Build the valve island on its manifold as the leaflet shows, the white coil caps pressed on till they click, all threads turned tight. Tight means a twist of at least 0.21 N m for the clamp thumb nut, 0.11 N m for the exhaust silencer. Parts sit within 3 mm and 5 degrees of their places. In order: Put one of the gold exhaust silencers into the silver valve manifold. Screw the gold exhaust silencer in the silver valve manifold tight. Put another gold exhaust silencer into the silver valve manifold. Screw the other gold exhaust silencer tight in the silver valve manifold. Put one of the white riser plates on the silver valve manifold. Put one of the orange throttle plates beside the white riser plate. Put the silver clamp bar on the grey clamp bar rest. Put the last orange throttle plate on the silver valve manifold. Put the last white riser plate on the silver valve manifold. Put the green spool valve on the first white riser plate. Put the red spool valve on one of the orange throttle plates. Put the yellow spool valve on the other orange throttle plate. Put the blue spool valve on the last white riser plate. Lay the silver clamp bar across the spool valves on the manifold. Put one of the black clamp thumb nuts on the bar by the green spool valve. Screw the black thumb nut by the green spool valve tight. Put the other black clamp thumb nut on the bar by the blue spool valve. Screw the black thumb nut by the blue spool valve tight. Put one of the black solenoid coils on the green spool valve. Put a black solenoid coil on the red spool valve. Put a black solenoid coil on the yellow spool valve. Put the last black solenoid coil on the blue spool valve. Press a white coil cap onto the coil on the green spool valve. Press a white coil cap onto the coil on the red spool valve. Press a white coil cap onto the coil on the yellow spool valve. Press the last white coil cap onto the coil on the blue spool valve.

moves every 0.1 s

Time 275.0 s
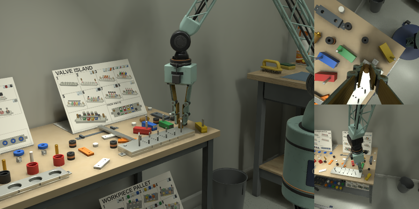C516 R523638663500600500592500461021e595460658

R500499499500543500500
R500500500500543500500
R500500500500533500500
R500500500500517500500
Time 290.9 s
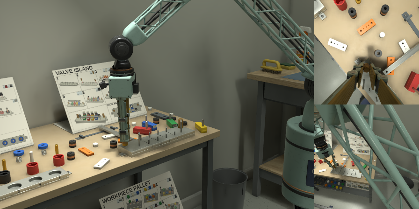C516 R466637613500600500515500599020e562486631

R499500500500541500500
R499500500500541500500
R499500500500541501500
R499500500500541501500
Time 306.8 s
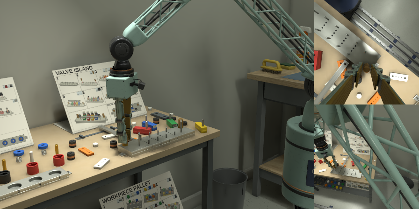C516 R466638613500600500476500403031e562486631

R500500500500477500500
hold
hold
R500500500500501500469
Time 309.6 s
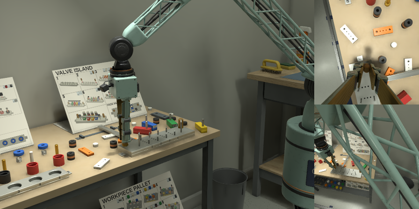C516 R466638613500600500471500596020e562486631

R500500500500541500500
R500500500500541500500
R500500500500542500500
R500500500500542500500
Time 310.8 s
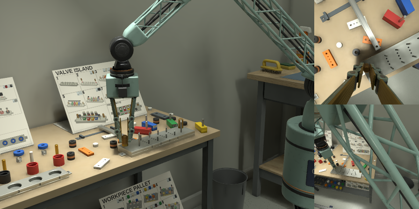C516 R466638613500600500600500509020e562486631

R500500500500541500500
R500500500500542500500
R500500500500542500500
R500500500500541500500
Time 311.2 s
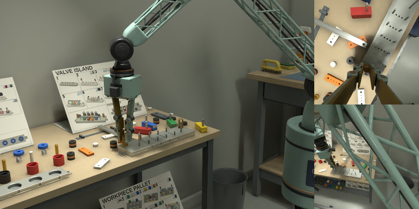C516 R466638613500600500582500443020e562486631

R500500500500541500500
R500500500500541500500
R500500500500528500500
R500500500500511500500
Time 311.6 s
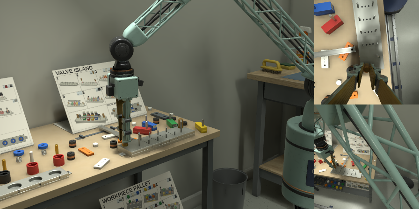C516 R466638613500600500541500409020e562486631

hold
hold
R500500500500500500510
hold
hold
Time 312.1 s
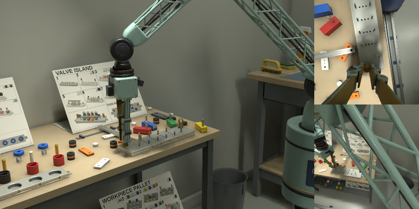C516 R466638613500600500540500408026e562486631

hold
hold
hold
R500500500500494500500
R500500500500478500500
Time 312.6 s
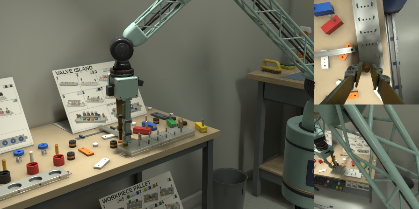C516 R466638613500600500546500411031e562486631

R500500500500464500500
R500500500500459500500
R500500500500459500500
R500500500500459500500
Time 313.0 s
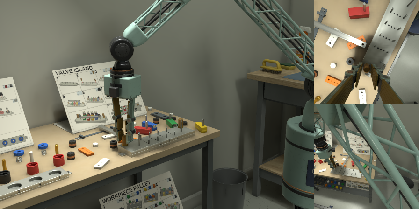C516 R466638613500600500588500453031e562486631

R500500500500459500500
R500500500500459500500
R500500500500459500500
R500500500500458500500
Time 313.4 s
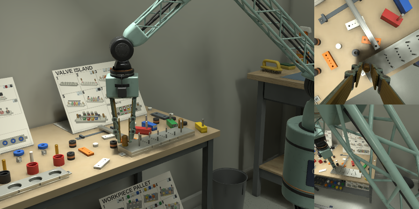C516 R466638613500600500599500512031e562486631

R500500500500458500500
R500500500500459500500
R500500500500459500500
R500500500501459500500
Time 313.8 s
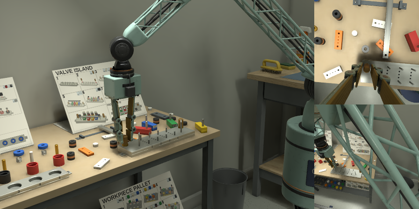C516 R466638613500600500579500561031e562486632

R500500500501459500500
R500500500500459500500
R500500500500459500500
R500500500500460500500
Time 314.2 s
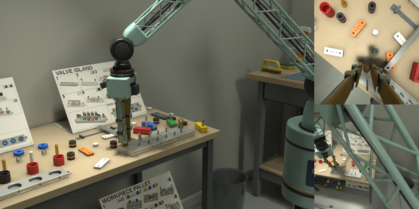C516 R466638613500600500522500598031e562486631

R500500500500472500500
hold
hold
hold
R500500500500500500469
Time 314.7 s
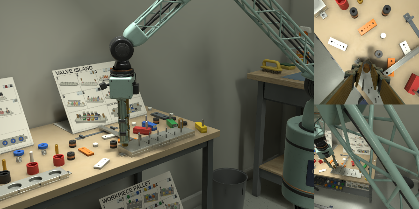C516 R466638613500600500505500600031e562486631

hold
hold
hold
hold
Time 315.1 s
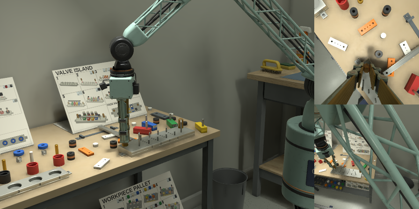C516 R466638613500600500505500600020e562486631

hold
R500500500500507500500
R500500500500522500500
R500500500500535500500
R500500500500541500500
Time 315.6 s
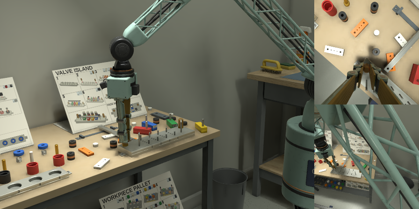C516 R466638613500600500533500594020e562486631

R500500500500542500500
R500500500500541500500
R500500500500541500500
R500500500500541500500
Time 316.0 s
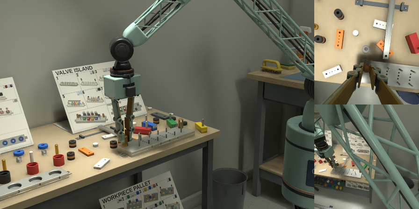C516 R466638613500600500581500558020e562486631

R500500500500541500500
R500500500500541500500
R500500500500541500500
R500500500500541500500
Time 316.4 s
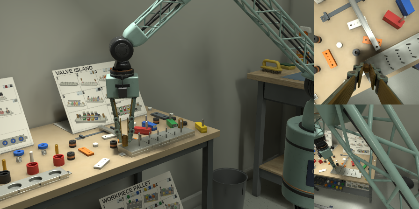C516 R466638613500600501600500502020e562486631

R500500500499542500500
R500500500500542500500
R500500500500542500500
R500500499500536500500
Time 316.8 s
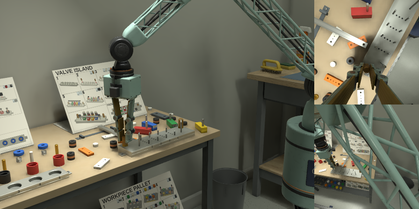C516 R466638613500600500587500450021e562486631

R500500500500520500500
hold
R500500500
hold
R500500500500500500540
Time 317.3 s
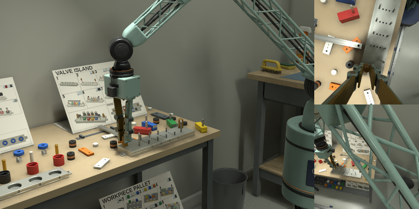C516 R466638613500600500572500431020e561486631

R500500500500500500540
R500500500500500500540
R500500500500500500540
R500500500500500500540
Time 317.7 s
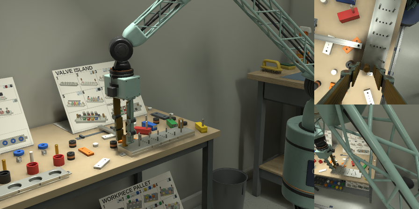C516 R466638613500600500572500431054e561486631

R500500500500501500539
hold
hold
hold
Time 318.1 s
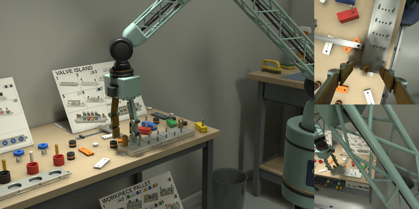C516 R466638613500600500571500430093e561486631

hold
R499498499500499500500
R498494497500498500500
R496493493500492500500
R494497490500481500500
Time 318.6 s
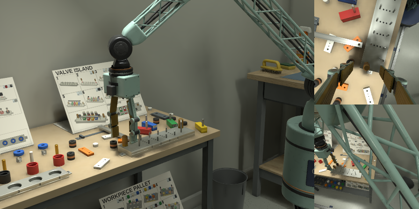C516 R465636612500600500575500434093e562486631

R492502486500470500500
R490504483500465500500
R488504480500463500500
R487505479500462500500
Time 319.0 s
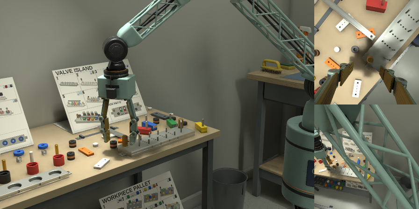C516 R462637606501600500595500470092e559490627

R487505480499462501500
R488504480499463501500
R488504480499463501500
R487505479500463501500
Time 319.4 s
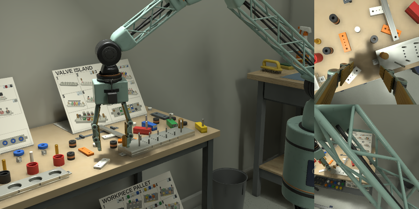C516 R456639596501600500595499532092e555496622

R487504480500462501500
R488504480499462500500
R488505480499463500500
R489504481499466501500
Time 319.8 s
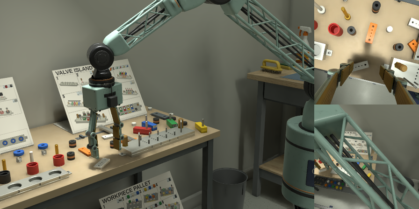C516 R451641588501600500563499578093e551502617

R491504483500471501500
R493502489500479501500
R495501493499487501500
hold
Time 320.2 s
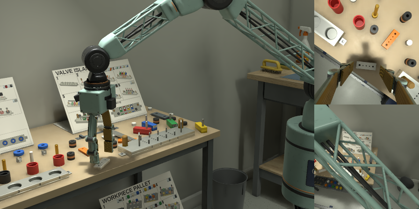C516 R448642583500600501534499594093e549505614

R500501499
hold
hold
R500506500
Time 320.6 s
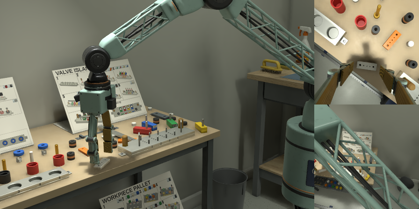C516 R448642582500600500533500594093e549505614

R499512500
R499515500
R500513500
R500507500
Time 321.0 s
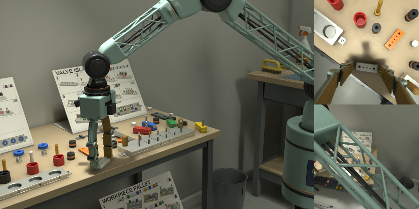C516 R448647582500600500533500594093e547507613

R500503500500500500500
hold
hold
R500500500500500500460
R500499500500500500460
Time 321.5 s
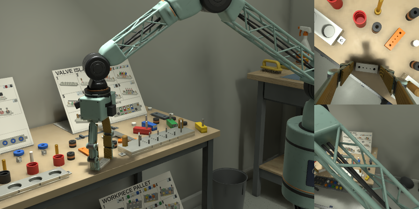C516 R448648582500600500533500594093e547508613

R500500500500500500460
R500500500500500500460
R500500500500500500460
R500500500500500500490
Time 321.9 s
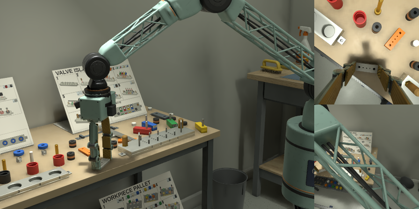C516 R448648582500600500533500594075e547508613

R500499500500500500490
R500492500500500500490
R501483502
R508470508500497500500
R516463516500492500500
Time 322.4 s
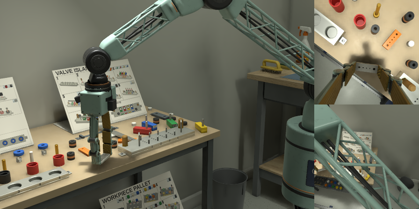C516 R449641584500600500532500595075e550504615

R526465527500481500500
R532473535500471499500
R536478540501467498500
R539478541501467497500
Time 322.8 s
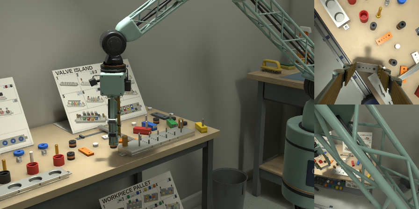C516 R461629597498600499495501600075e563487624

R541477543502468497500
R540479543502468498500
R538483540502467498500
R534492535502468497500
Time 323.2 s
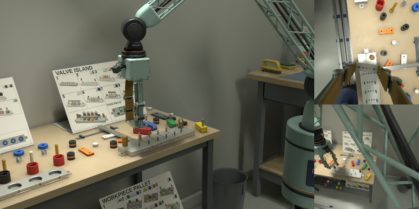C516 R478620614497600499449500586075e578472634

R524510526502479497500
R514527516
R506536507
R502532503
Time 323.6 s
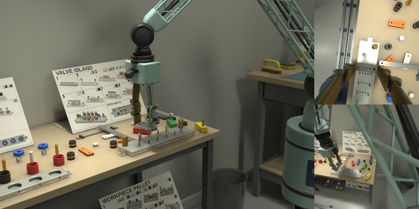C516 R485627622500600500434500575075e577472637

R500522501
R500515500
hold
R500501500
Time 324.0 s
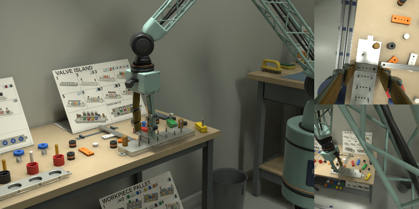C516 R485636622500600500435500576075e574475636

hold
hold
hold
R501501500
R501502500500499500500
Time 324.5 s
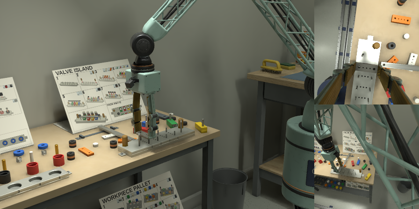C516 R485636622500600500435500576075e574475636

R500503500
R500504500
R500506500
R500506500
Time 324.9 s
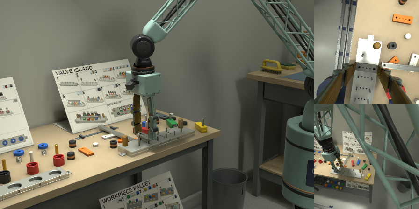C516 R485637622500600500434500575075e573475636

R500506500
R500505500
R500506500
R500506500
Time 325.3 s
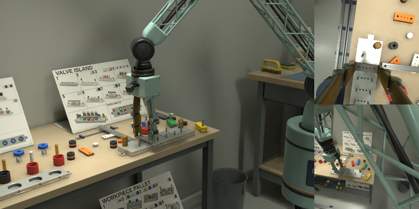C516 R485640622500600500434500575075e572476636

R500506500
R500505500
R500503500
R500502500
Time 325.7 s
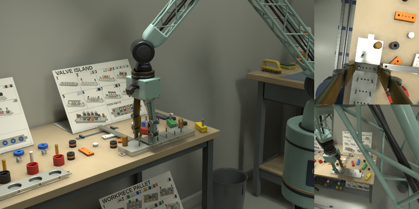C516 R485642622500600500434500575075e571477636

hold
hold
R500500500
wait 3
R500500500500500500517
hold
hold
